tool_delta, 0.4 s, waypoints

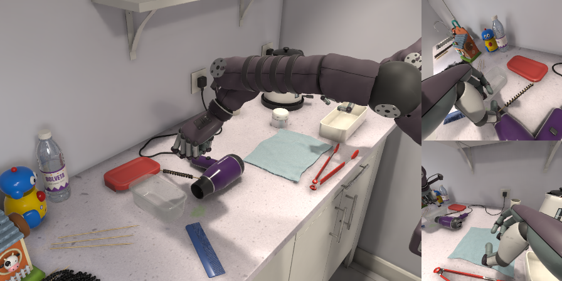R 376 512 1067, -52 76 -39, -74 -18 64, 11, tips 16 22 121, 16 62 123, 7 35 79, -9 32 70, -23 32 62. L -45 563 871, -10 98 18, 88 0 47, 4, tips 16 -27 121, 17 -58 122, 7 -35 80, -9 -32 70, -22 -32 62. Camera 689, 0 51 86, 100 0 0

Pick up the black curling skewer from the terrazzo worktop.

R500500500500500500501t500500500i500500500m500500500r500500500l500500500 L490498551478475461501t500500500i500499500m500500500r500500500l500500500
